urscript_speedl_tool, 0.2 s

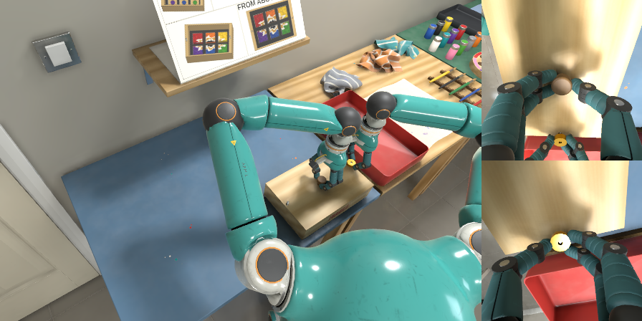R 378 778 632, -1 100 2, -39 -2 92, 17, tips 0 -21 145, 12 16 146, -12 11 146. L 269 775 556, -2 100 -3, -54 1 84, 18, tips 0 20 144, 12 -15 146, -12 -15 146. Base. Camera 862, 3 78 63, 100 -3 0

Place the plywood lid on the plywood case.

speedl(in_tool([-0.008, -0.003, 0.001, 0.00, 0.00, 1.50]), a=5) # right
rq_move(252) # right
set_thumb([0.000, 0.000, 0.000]) # right
set_index([0.000, 0.000, 0.000]) # right
set_middle([0.000, 0.000, 0.000]) # right
speedl(in_tool([0.000, 0.000, 0.000, 0.00, 0.00, 0.00]), a=5) # left
rq_move(249) # left
set_thumb([0.000, 0.000, 0.000]) # left
set_index([0.000, 0.000, 0.000]) # left
set_middle([0.000, 0.000, 0.000]) # left
set_base([0.000, 0.000, 0.00])
